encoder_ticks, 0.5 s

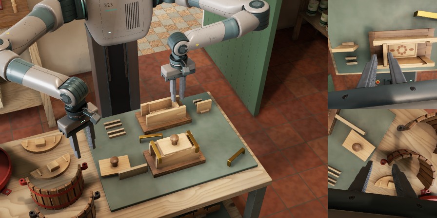R joints 99 44 -97 85 -84 89 -162, 680 -314 180, 0 1 -100, 39 -92 0, 50. L joints 94 34 -97 125 90 -84 -84, 477 113 121, 0 0 -100, 9 -100 0, 27. Torso joints 658. Base. Camera 1673 -407 1247, -69 26 -68, 36 93 0
3175,2544,941,3019,1098,3061,207,50,3119,2430,943,3468,3067,1092,1095,27,658,0,0,2048

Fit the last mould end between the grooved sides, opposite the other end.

3177,2544,942,3017,1099,3064,206,50,3130,2574,928,3477,3072,1094,1666,28,655,0,0,2048
